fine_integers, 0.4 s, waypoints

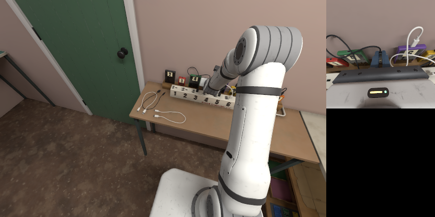R 728 97 138, 86 2 -51, 2 -100 0, 8. Base. Camera -6 172 705, 60 19 -78, 30 -95 0
72810,9699,13789,-27163,-263,-15497,795,0,0,0

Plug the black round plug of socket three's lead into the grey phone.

72798,9606,13359,-27391,-309,-15222,13,23,-1,-4
